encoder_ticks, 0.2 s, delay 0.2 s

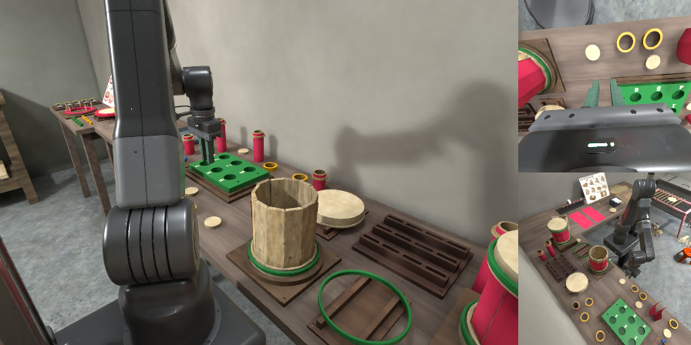R joints -57 32 91 -1 57 57, 371 351 1046, 0 -1 -100, 0 100 -1, 19. Torso joints 536. Base. Camera -60 -371 1401, 59 67 -44, 74 -67 -2
1404,2415,3078,2042,2701,2693,19,536,0,0,2048

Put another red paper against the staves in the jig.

1323,2536,2900,2049,2753,2765,19,536,0,0,2048
